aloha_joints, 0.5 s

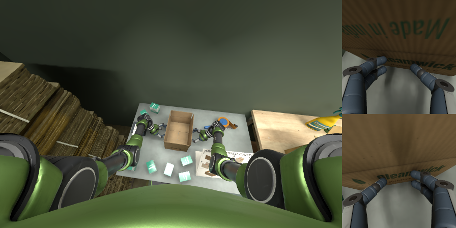R joints 20 7 59 -146 109 156, 436 -181 93, 28 67 -69, 95 -29 9, 49, tips 0 -34 145, 12 31 146, -12 33 146. L joints -2 13 53 -147 98 152, 475 52 92, 18 -71 -68, -96 4 -29, 48, tips 0 32 145, 12 -33 146, -12 -33 147. Torso joints 832. Base. Head 0 60. Camera 100 -1 1041, 50 0 -87, 0 -100 0
[-0.029, 0.235, 0.919, -2.569, 1.709, 2.653, 0.38, 0.000, 0.032, 0.145, 0.012, -0.033, 0.146, -0.012, -0.033, 0.147, 0.347, 0.125, 1.033, -2.554, 1.902, 2.729, 0.39, 0.000, -0.034, 0.145, 0.012, 0.031, 0.146, -0.012, 0.033, 0.146, 0.832, 0.000, 0.000, 0.000, 0.002, 1.046]

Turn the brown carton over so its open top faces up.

[0.029, 0.228, 0.946, -2.581, 1.751, 2.624, 0.45, 0.000, 0.041, 0.146, 0.012, -0.033, 0.146, -0.012, -0.033, 0.146, 0.412, 0.120, 1.058, -2.581, 1.945, 2.691, 0.45, 0.000, -0.040, 0.146, 0.012, 0.033, 0.146, -0.012, 0.034, 0.146, 0.832, 0.000, 0.000, 0.000, 0.002, 1.045]
